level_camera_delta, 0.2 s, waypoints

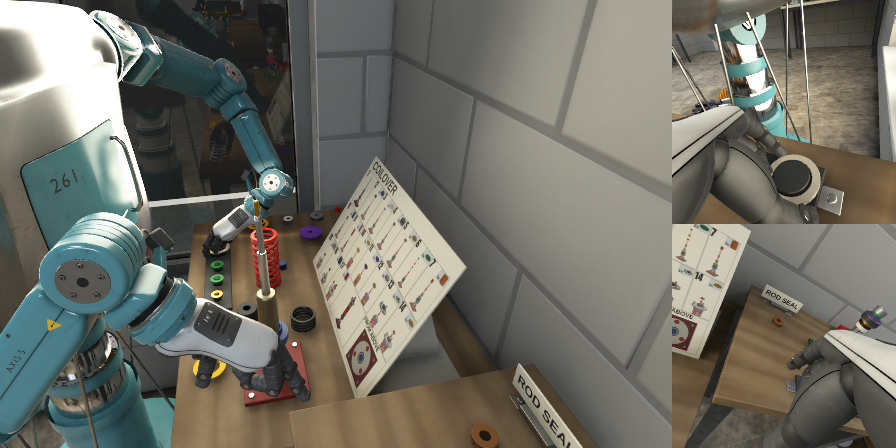R -95 409 328, 2 99 14, 99 0 -16, 72, tips 15 -12 123, 16 105 124, 6 44 74. L -295 604 905, -44 85 29, 55 0 83, 40, tips 15 -8 125, 15 -84 125, 7 -43 74. Base. Camera 1329, 0 51 86, 100 0 0

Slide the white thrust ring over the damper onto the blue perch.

R500500500500500500499t500500500i500500500m500500500 L500500500500500500494t500495500i500502500m500500499 B500500500
